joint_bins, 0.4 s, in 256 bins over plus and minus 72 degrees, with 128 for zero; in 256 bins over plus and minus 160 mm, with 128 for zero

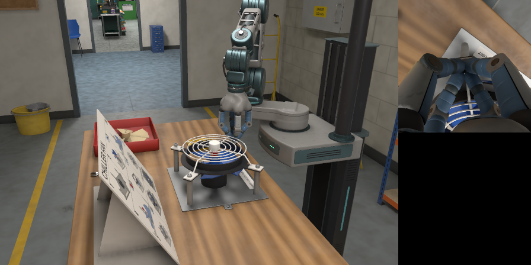R joints 33 -89 -15 141 1 53 -25, 324 91 120, 1 0 -100, 16 99 0, 6, tips 0 -12 158, 13 0 158, 0 12 157, -13 0 158. Torso joints 598. Base. Camera 723 1159 597, -23 -90 -38, -97 25 -1

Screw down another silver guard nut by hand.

153 105 144 112 128 128 218 4 128 128 128 127 128 127 128 128 128 129 128 128 128 128 128 128
